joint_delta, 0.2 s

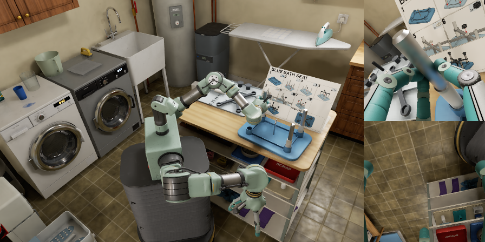R joints 3 134 -6 110 -75 89 74, 334 -457 963, 0 0 -100, 0 100 0, 142, tips 0 -82 147, 71 41 147, -71 41 147. L joints 128 1 -139 88 -149 120 -4, 634 214 1017, 54 81 -23, 83 -56 -3, 13, tips 0 24 152, 4 -7 145, -8 -6 148. Torso joints 179. Base. Camera 68 -1017 1952, 5 78 -63, 99 -13 -9

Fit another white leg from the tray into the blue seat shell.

L481498495508491503523487t500474490i490513492m515521486 B500500500
